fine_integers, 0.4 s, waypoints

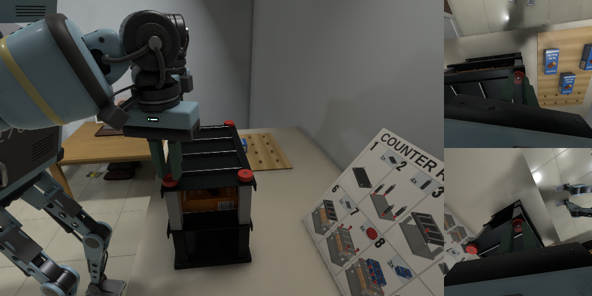R 635 -211 1075, 0 1 -100, -100 4 0, 17. L 570 22 1075, 0 0 -100, 9 100 0, 17. Base. Camera 788 -531 1307, -16 86 -48, 99 17 -2
63456,-21148,107514,-21768,22593,62,1712,57009,2235,107504,1339,31387,39,1677,0,0,0

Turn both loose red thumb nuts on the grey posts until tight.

63459,-21193,107403,-29108,11528,-50,1712,57010,2237,107404,-11762,29137,26,1676,9,-1,0
